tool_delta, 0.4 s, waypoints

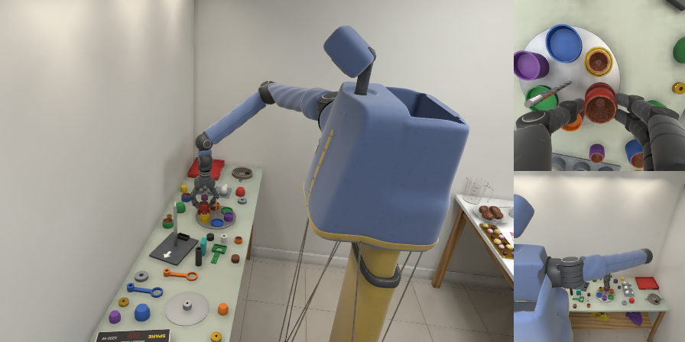R -196 1129 1771, 0 100 0, -100 0 -8, 48, tips 0 -35 176, 15 34 178, -15 35 178. Base. Camera 1979, 4 46 89, 100 -8 0

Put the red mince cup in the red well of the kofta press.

R501500525500500500485t500508498i500494499m500493498 B500500500
